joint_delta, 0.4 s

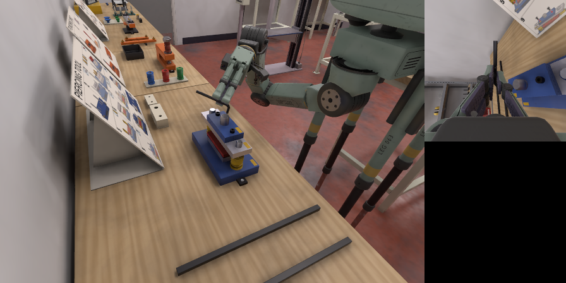R joints 87 63 -45 137 -80 70 -103, 627 -49 196, 71 61 -35, -8 -42 -90, 6. Torso joints 584. Base. Camera 870 406 477, -33 -69 -64, -91 41 3

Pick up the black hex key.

R527420499494510475483494 B500500500
